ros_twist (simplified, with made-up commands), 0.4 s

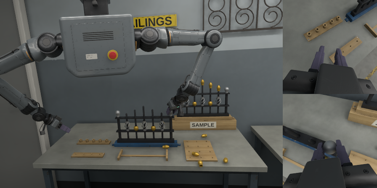R 231 -400 1005, 68 19 -71, 28 -96 0, 33. L 277 289 938, 37 -61 -70, -86 -52 0, 29. Base. Camera -1088 -66 1468, 97 -11 -24, -12 -99 -6

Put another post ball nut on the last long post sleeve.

right_twist: {linear: {x: 0.000, y: 0.000, z: 0.002}, angular: {x: 0.00, y: 0.00, z: 0.00}}
right_gripper: {position: 0.044}
left_twist: {linear: {x: 0.000, y: 0.000, z: 0.000}, angular: {x: 0.00, y: 0.00, z: 0.00}}
left_gripper: {position: 0.029}
cmd_vel: {linear: {x: 0.000, y: 0.000}, angular: {z: 0.000}}
